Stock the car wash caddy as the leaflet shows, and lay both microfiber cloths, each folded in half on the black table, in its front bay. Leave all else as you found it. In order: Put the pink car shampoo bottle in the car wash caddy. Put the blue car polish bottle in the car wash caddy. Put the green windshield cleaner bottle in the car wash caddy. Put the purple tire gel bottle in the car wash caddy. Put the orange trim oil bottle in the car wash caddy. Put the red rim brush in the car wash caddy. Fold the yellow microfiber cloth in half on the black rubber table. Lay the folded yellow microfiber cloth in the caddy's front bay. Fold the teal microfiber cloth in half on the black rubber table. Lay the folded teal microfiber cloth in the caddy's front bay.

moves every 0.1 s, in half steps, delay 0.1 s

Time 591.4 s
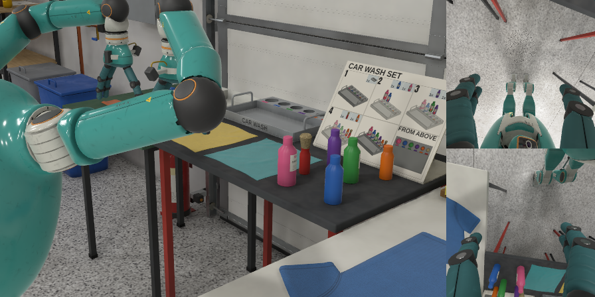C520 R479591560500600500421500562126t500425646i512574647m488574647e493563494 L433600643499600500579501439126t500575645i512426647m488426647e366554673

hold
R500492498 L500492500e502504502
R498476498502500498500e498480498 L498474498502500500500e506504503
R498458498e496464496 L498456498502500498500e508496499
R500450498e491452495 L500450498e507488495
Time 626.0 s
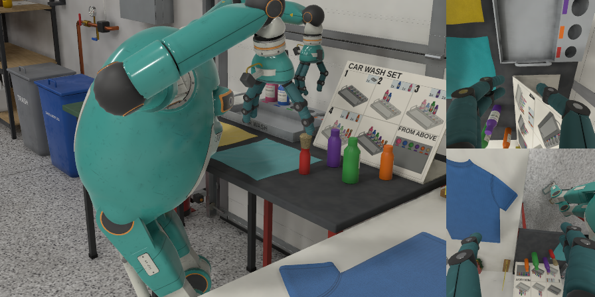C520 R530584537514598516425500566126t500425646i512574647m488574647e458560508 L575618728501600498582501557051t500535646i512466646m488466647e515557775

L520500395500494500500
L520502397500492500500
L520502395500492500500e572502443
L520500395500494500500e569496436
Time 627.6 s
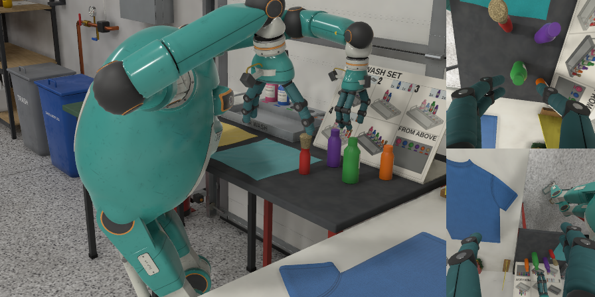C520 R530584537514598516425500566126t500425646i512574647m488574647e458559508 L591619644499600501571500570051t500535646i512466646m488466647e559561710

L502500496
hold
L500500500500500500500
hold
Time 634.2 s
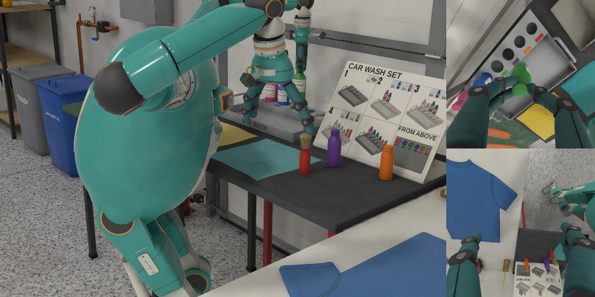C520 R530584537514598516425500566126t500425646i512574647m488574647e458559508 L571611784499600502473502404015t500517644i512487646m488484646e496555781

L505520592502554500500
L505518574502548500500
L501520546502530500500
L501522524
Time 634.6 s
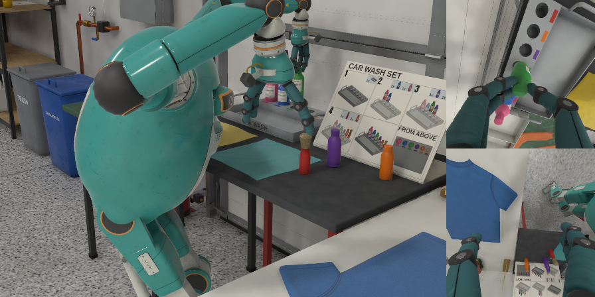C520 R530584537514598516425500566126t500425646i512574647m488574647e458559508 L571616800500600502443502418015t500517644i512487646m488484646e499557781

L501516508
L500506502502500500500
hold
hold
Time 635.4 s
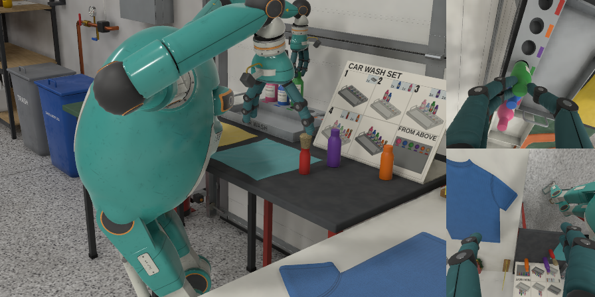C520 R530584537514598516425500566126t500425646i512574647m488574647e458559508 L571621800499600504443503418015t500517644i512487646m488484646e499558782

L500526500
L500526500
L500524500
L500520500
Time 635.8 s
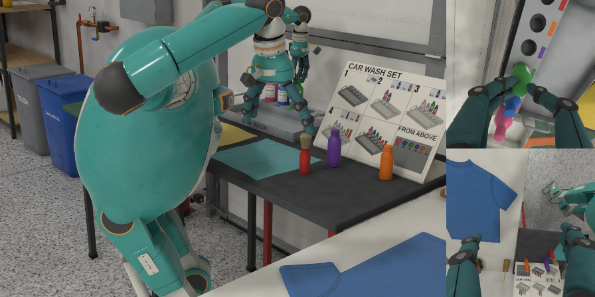C520 R530584537514598516425500566126t500425646i512574647m488574647e458559508 L571627800498600504443502418015t500517644i512487646m488484646e500560782

hold
L500502500
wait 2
Lt500488495i500510496m500511496
Lt500501500i500501500m500501500
L500496500t500501500i500499500m500499500
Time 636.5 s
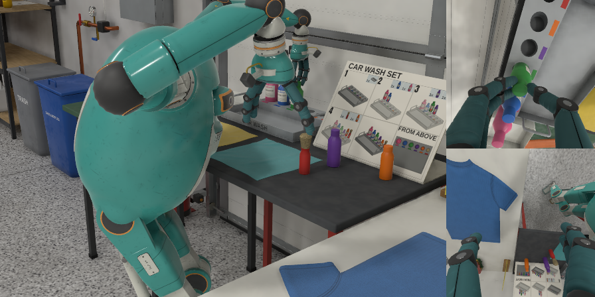C520 R530584537514598516425500566126t500425646i512574647m488574647e458559508 L571628800499600504443502418015t500518645i512487646m488484646e500560782

L500492498t500502500i500497500m500497500
L500474498t500502500i500496500m500496500
L499456494t500508500i500489500m500491500
L500452468500498500500t500515500i500482500m500484500
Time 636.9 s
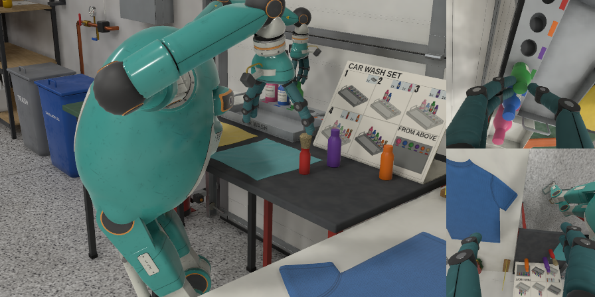C520 R530584537514598516425500566126t500425646i512574647m488574647e458559508 L571624800499600504443502418022t500521645i512483646m488480647e499559782

L503460437500494500500t500512500m500487500
L504478413498492500500
L504496399498492500500
L506504395498492500500t500501500
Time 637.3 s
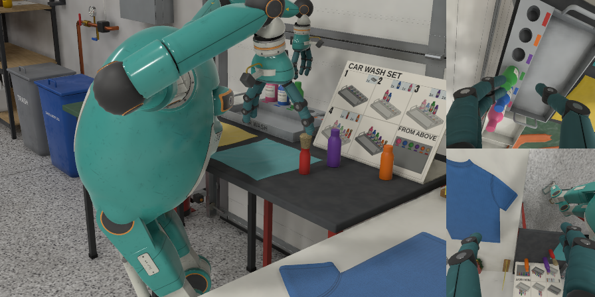C520 R530584537514598516425500566126t500425646i512574647m488574647e458559508 L572618785499600504446502416050t500534645i512467646m488467647e498557781

L506504395498492500500
L506506393498492500500
L506506393498492498500
L506504393498492498500
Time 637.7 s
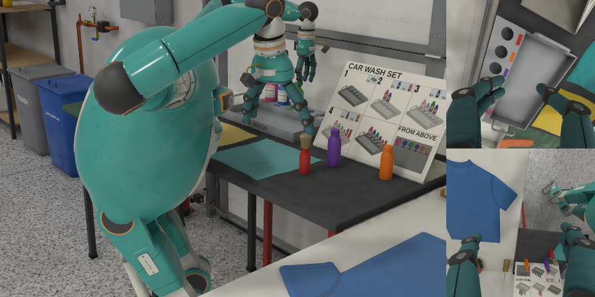C520 R530584537514598516425500566126t500425646i512574647m488574647e458559508 L573619762499600503452502412051t500535645i512466646m488466647e503559781

L506504395496490500500e545514487
L508506394496490500500e552512482
L510504394498490500500
L512504394498492500500
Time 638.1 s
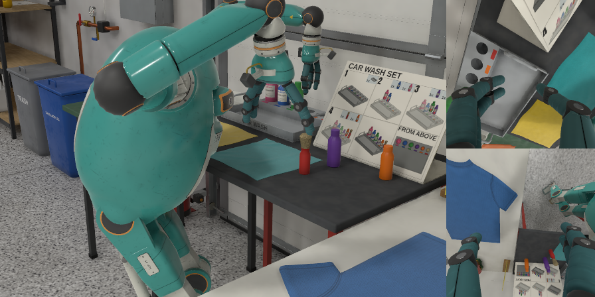C520 R530584537514598516425500566126t500425646i512574647m488574647e458559508 L574620739499600502458502409051t500535645i512466646m488466647e514562777

L512506394498492500500
L514504396498492500500
L516502395498492498500
L516504395498492498500
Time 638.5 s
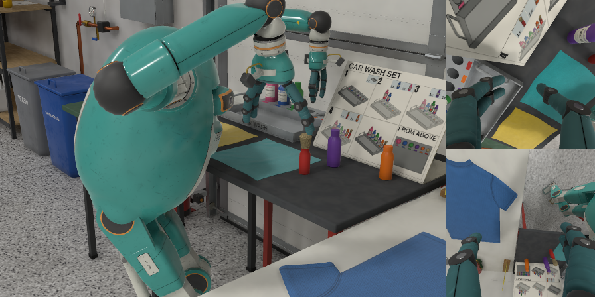C520 R530584537514598516425500566126t500425646i512574647m488574647e458559508 L577620715499600501464501407051t500535645i512466646m488466647e529567768

L516504395498492500500e569512438
L518504395498492500500e567508432
L518502395498492498500
L517504401500492498500
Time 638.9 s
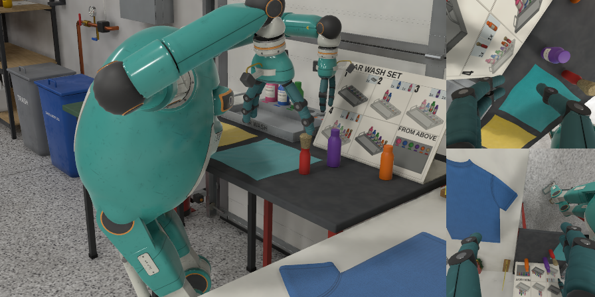C520 R530584537514598516425500566126t500425646i512574647m488574647e458559508 L581621692499600501470500405051t500535645i512466646m488466647e544570753

L514502414500494500500
L511504436498496500500
L507502457498496498500
L504502479
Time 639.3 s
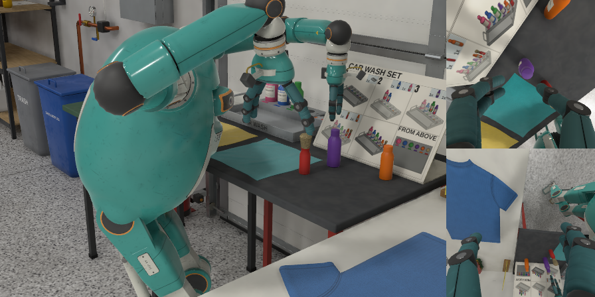C520 R530584537514598516425500566126t500425646i512574647m488574647e458559508 L584622675499600500474500403051t500535645i512466646m488466647e551572741

hold
hold
hold
L504516500t500496500i500505500m500505500
L506530499
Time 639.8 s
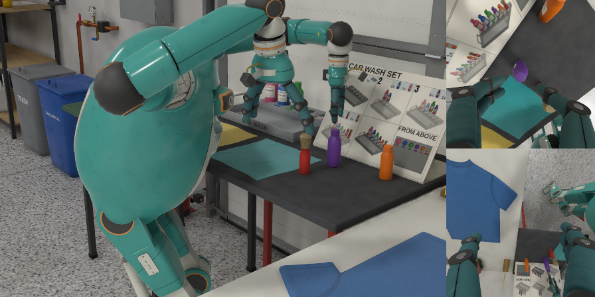C520 R530584537514598516425500566126t500425646i512574647m488574647e458559508 L584622674500600500475500403051t500535645i512466646m488466647e552572741

L504538500t500496500m500505500
L502538500t500496500i500505500m500505500
L502534500t500496500i500505500m500505500
L500526500t500496500i500505500m500505500
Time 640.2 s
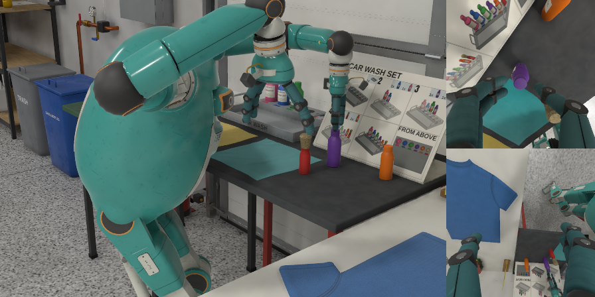C520 R530584537514598516425500566126t500425646i512574647m488574647e458560508 L585631674500600500475500403040t500530645i512472646m488472647e552576741

L500514498t500496500i500505500m500505500
Lt500496500i500505500m500505500
Lt500496500i500505500m500506500
L500500502t500496500i500505500m500505500
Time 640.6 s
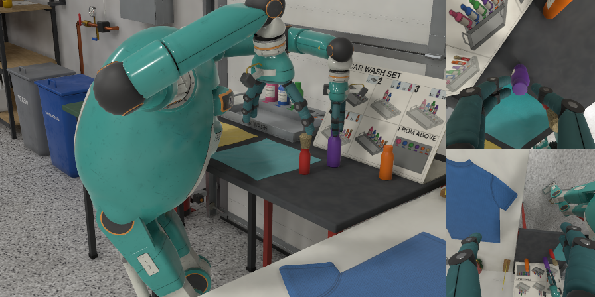C520 R530584537514598516425500566126t500425646i512574647m488574647e458559508 L585633673500600500474500403030t500525645i512478646m488478647e552577741

Lt500496500i500505500m500506499
Lt500496500i500505500m500506499
Lt500496500i500505500m500505500
Lt500501500i500505500m500499500
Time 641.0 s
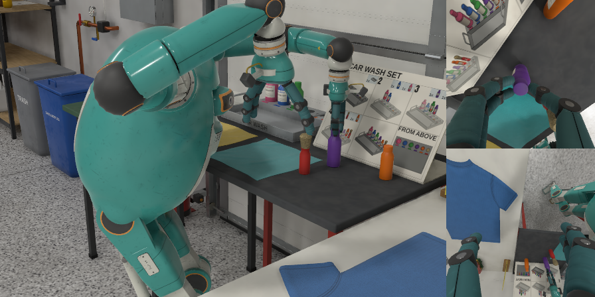C520 R530584537514598516425500566126t500425646i512574647m488574647e458559508 L585633674500600500474500403020t500521645i512484646m488483647e552577741

Li500505500m500499500
Li500505500
Lt500494499i500503499m500505499
Lt500485495i500507496m500511496
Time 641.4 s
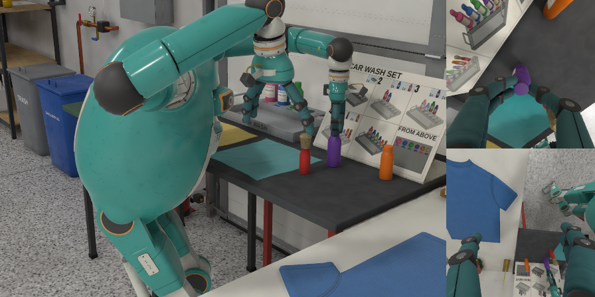C520 R530584537514598516425500566126t500425646i512574647m488574647e458559508 L585633674500600500474500403020t500522645i512488647m488483647e552577741

hold
L500498500t500486495i500509496m500512496
L500492500t500484494i500511496m500514495
L500482500t500483493i500512495m500515494
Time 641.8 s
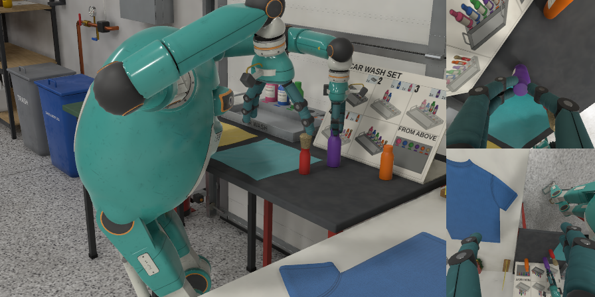C520 R530584537514598516425500566126t500425646i512574647m488574647e458560508 L585633674500600500474500403015t500519645i512488646m488484647e552577741

L500468500t500483493m500516494
L500462498
L500472498t500482492i500512495m500517493
L500490500t500479491i500514494m500519492
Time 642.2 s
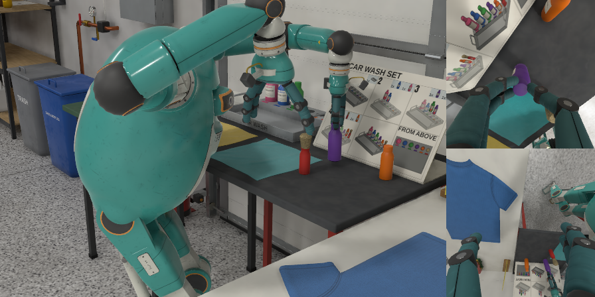C520 R530584537514598516425500566126t500425646i512574647m488574647e458559508 L585627673500600500474500403015t500519645i512489646m488484646e552574740

Lt500477489i500516493m500521491
Lt500476488i500517492
L500496500m500522490
L500476500
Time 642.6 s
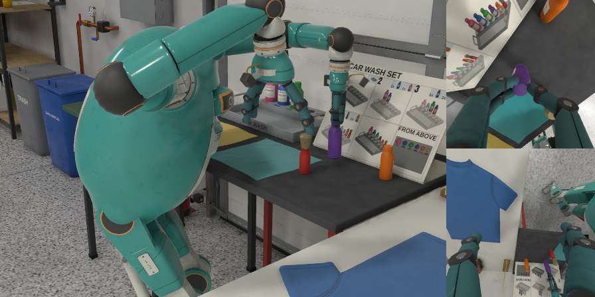C520 R530584537514598516425500566126t500425646i512574647m488574647e458560508 L585626674500600500474500403014t500518644i512489646m488484646e552574740

L500454500
L500430502
L499414506
L493410523500496500500
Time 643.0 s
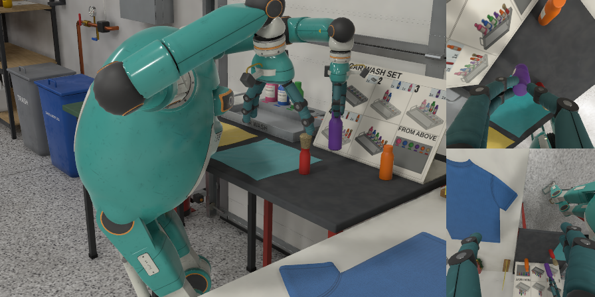C520 R530584537514598516425500566126t500425646i512574647m488574647e458559508 L585614674500600500474500403014t500518644i512489645m488484646e552567740

L489422544500488500500e475444529
L484450566500468502500e460446551
L479476583500448502500e451466564
L475500596500442502500
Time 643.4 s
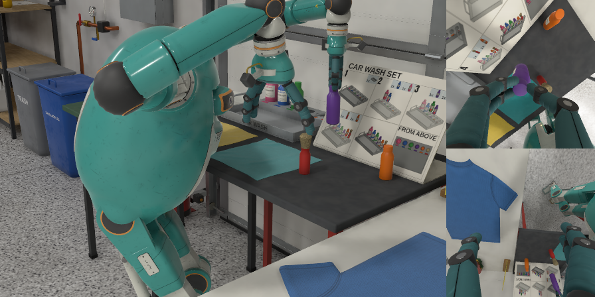C520 R530584537514598516425500566126t500425646i512574647m488574647e458559508 L582600685500600500492500400014t500518644i512489645m488484646e544557750

L476510602500444502500
L474514602500446502500
L474514602500446500500
L476514604502444500500
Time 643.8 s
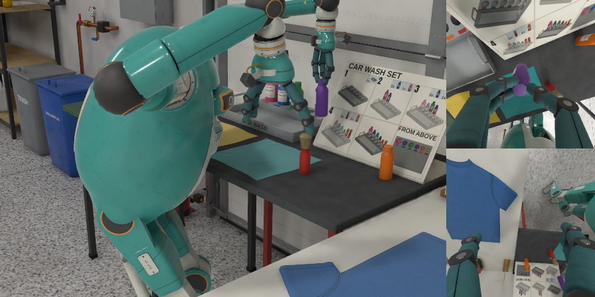C520 R530584537514598516425500566126t500425646i512574647m488574647e458559508 L577603707499600500534500406014t500518644i512489645m488484646e529557766

L478514603500442502500
L482514603500440502500
L486516604500438502500
L494518605500442500500
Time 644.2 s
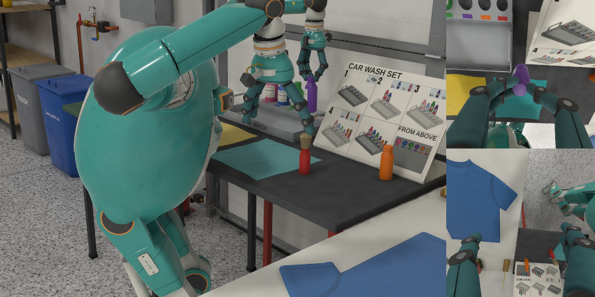C520 R530584537514598516425500566126t500425646i512574647m488574647e458559508 L572606730499600500571501430014t500518644i512489645m488484646e512556776

L500518605500448500500
L506520604500452502500
L512520603502452502500
L520522602502452500500
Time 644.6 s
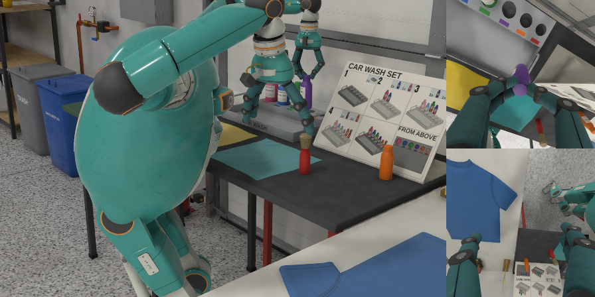C520 R530584537514598516425500566126t500425646i512574647m488574647e458559508 L573610753498600499593501464014t500518644i512489645m488484646e503556780

L524522602500450500500
L524522602500448500500
L526522600502448500500
L522520586502452500500
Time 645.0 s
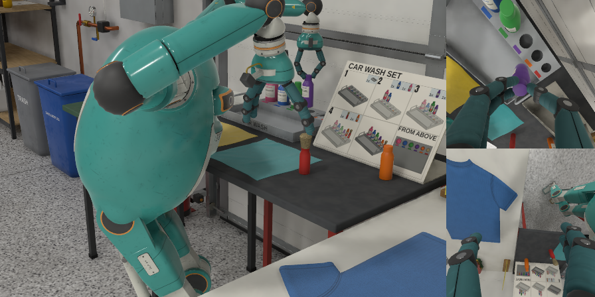C520 R530584537514598516425500566126t500425646i512574647m488574647e458559508 L578615775498600498600502502014t500518644i512489645m488484646e505559780

L518518568500460500500
L513520543502476498500
L507524521
L501516508t500477489i500516493m500523489
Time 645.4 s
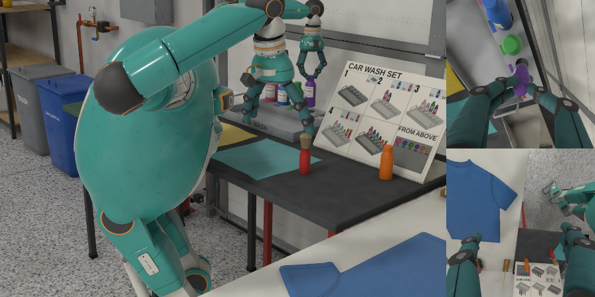C520 R530584537514598516425500566126t500425646i512574647m488574647e458559508 L581620788499600498596501526014t500518644i512489645m488484646e508561779

hold
L500498500500500500500
hold
hold
L498508500498500500500
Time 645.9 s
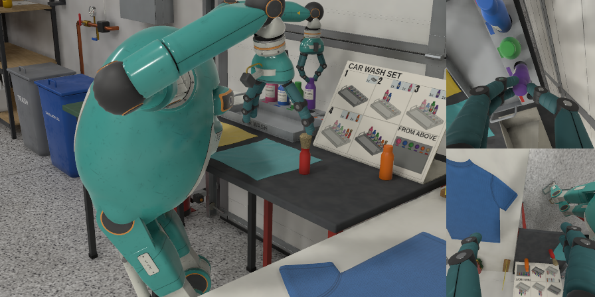C520 R530584537514598516425500566126t500425646i512574647m488574647e458559508 L582621789499600498597501526014t500518644i512489646m488484646e508561779

L496516504496500502500
L498522504
L500526500e502502498
L500526498e500500500
